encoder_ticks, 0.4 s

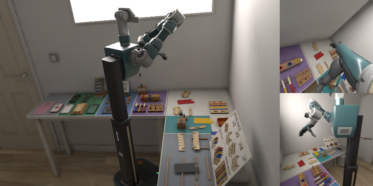R joints 130 14 -111 140 85 -84 141, 343 4 403, 0 0 -100, 94 -34 0, 96, tips 15 -36 106, 21 130 107, 4 130 108, -13 131 105, -31 125 83. Torso joints 862. Base. Camera -1025 -1275 1115, 60 66 -46, 70 -71 -11
3524,2212,790,3641,3012,1093,3652,96,15,-36,106,21,130,107,4,130,108,-13,131,105,-31,125,83,862,0,0,2048

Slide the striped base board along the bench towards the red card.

3451,2321,607,3652,2812,1117,3662,96,15,-36,106,21,129,108,4,130,108,-13,131,105,-31,125,83,862,0,0,2048
